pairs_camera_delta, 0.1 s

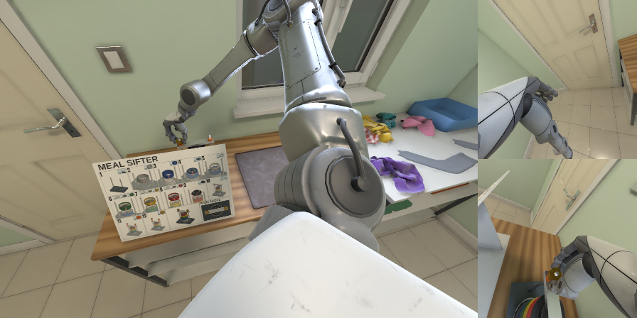R -255 -81 681, -1 71 70, -96 -20 20, 21, tips 15 30 134, 26 68 135, 7 67 135, -11 46 60. L -621 293 67, 0 71 71, 78 44 -44, 104, tips 9 10 133, 25 -112 135, 6 -113 135, -11 -113 131. Base. Head -51 45. Camera 628, 0 -71 -71

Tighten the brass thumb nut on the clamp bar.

R: position x=+1 y=+0 z=+1 rotation rx=+0.2 ry=+0.3 rz=-0.1 grip=-15 thumb thumb_x=+1 thumb_y=+13 thumb_z=-4 index index_x=-1 index_y=-6 index_z=-2 middle middle_x=+0 middle_y=-6 middle_z=-2 ring ring_x=+0 ring_y=-1 ring_z=+1 | L: position x=+1 y=+0 z=+0 rotation rx=+0.1 ry=+0.0 rz=+0.1 | base forward=+0 left=+0 turn_left=+0.0 | head pan=+0.2 tilt=+0.0
